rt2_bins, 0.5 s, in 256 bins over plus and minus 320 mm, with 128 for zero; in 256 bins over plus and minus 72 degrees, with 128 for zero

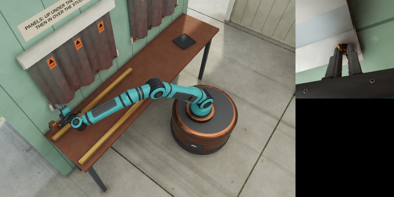R 1159 -188 950, 47 -88 0, 9 5 -99, 12. Base. Camera 905 884 2289, -21 -54 -82, -92 40 -3

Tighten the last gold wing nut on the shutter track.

0 128 128 128 182 50 106 255 128 128 128
